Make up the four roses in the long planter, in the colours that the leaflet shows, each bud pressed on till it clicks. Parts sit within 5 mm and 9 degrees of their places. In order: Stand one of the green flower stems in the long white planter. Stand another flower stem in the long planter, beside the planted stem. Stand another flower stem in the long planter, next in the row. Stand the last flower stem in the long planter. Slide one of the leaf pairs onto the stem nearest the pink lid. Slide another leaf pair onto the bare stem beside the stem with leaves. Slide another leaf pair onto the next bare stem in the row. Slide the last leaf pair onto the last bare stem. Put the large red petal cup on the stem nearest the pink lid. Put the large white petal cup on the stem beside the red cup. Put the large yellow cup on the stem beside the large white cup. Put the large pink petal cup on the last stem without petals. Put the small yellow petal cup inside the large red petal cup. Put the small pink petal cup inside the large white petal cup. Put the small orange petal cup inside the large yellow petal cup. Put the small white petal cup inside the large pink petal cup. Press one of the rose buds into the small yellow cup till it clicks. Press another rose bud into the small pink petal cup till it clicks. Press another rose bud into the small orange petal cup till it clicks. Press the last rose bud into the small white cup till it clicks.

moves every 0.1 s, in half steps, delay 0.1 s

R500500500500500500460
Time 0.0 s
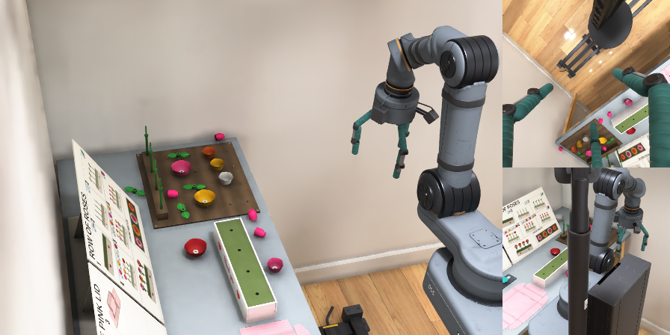C540 R583769588499600500527500404128e601669538

R492498490500500500460
R479498473500500500460
R458494446500500500460
R440492419500500500460
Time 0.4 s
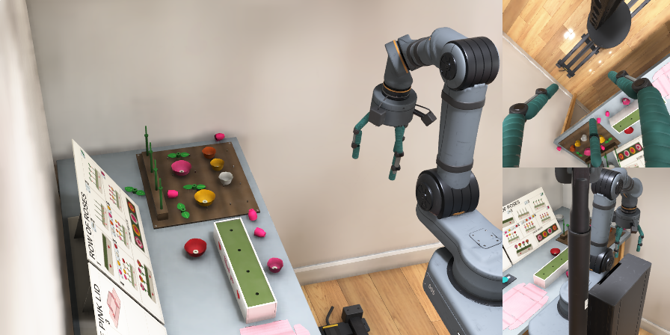C540 R579768582499600500527500404103e599669533

R427490402500500500460
R420490395500500500460
R420490395498500500465
R421490393498500500500
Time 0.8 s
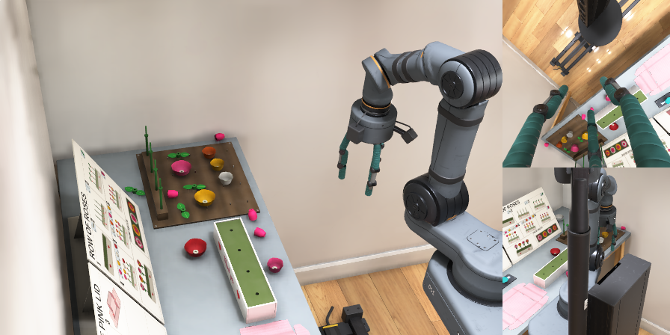C540 R561766557500600501527501404062e596668517

R419490392
R419490392
R419490394
R419490394
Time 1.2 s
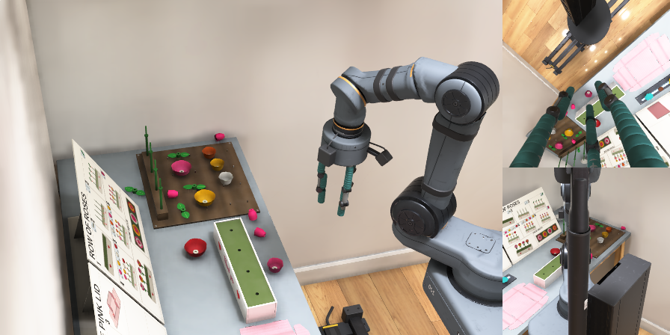C540 R543764534500600501527501404050e591668507

R419490394
R419490392
R419490392
R419490394
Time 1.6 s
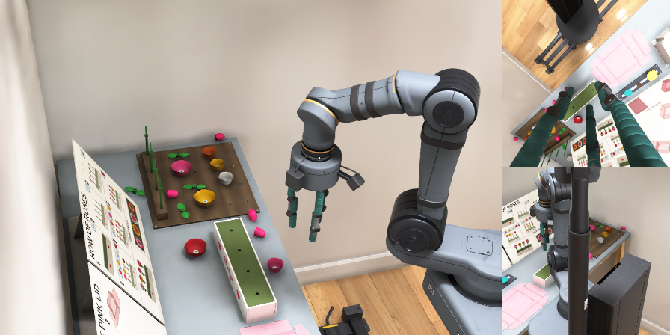C540 R528762514500600500527500404050e581668500

R419490394
R419490394
R423490401500500502500
R431492411
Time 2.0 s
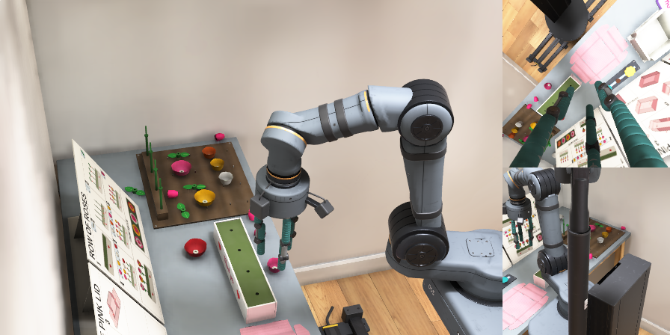C540 R511759491501600501527500404050e567670491

R445494431
R462496451
R474496470
R483498482
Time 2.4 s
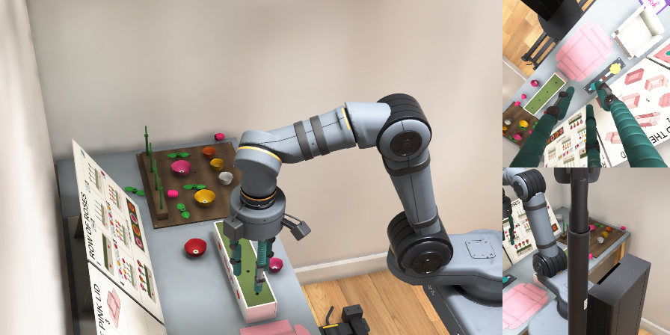C540 R502758478501600501527500404050e559672485

R490498492
hold
R498500500
hold
hold
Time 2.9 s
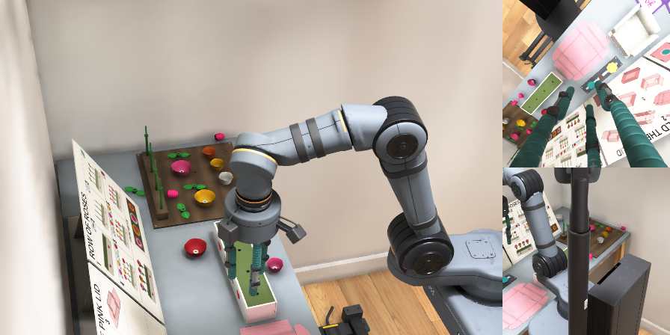C540 R501758478500600500527500404050e558673485

B500498500
B500492500
B500484500
B500476500
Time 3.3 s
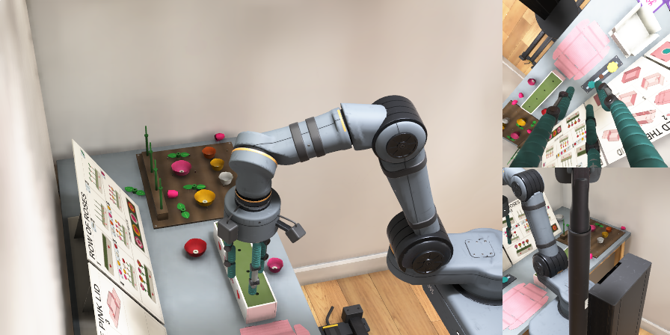C540 R500758480500600500527500404050e557673488

B500468500
B500460500
B500454500
B500448500
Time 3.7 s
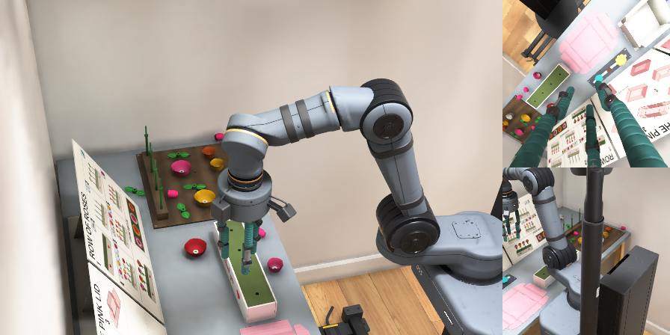C540 R495758499500600500527500404050e553673503

B500443500
B500438500
B500435500
B500432500
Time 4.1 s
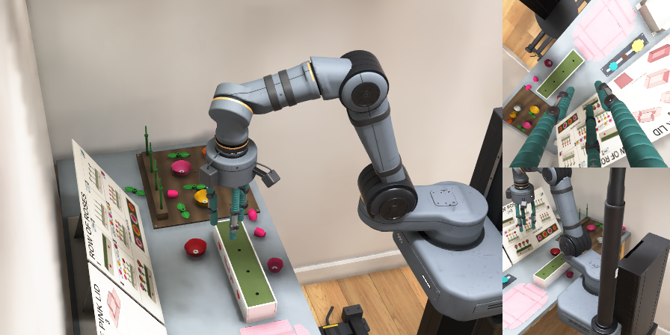C540 R489758522500600500527500404050e546673529

B500430500
B500429499
B500429499
B500429500
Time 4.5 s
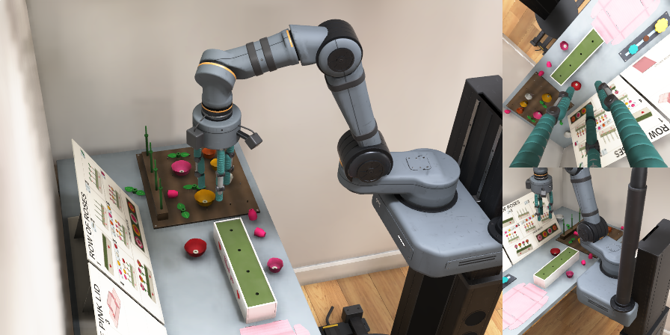C540 R480758552500600500527500404050e537673558

B500431500
B500434500
B500437500
B501441500
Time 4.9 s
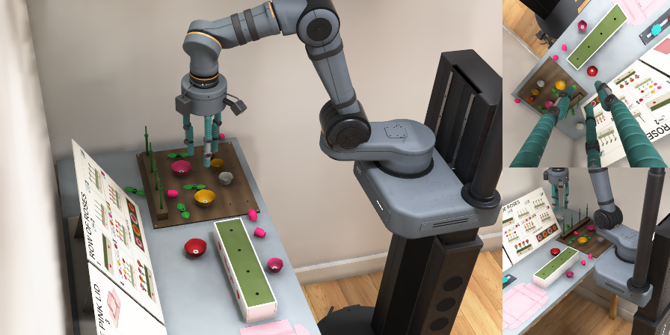C540 R472758579500600500527500404050e529673586

B501447500
B500453500
B499459500
B500466500
